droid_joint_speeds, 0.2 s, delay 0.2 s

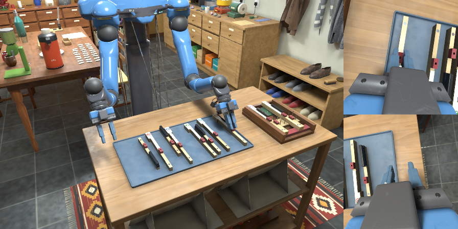R joints 22 33 100 14 -98 -17, 653 -395 128, 61 1 -79, 2 -100 0, 34. L joints -4 30 89 -2 -82 3, 713 178 46, 61 -1 -79, -1 -100 0, 13. Torso joints 546. Base. Camera 1559 -524 775, -78 35 -52, 43 90 -2

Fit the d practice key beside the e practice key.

[0.00, 0.00, 0.00, 0.00, 0.00, 0.00, 0.63, 0.00, 0.12, 0.13, 0.00, -0.25, -0.01, 1.00, 0.000, 0.000, 0.000, 0.00]
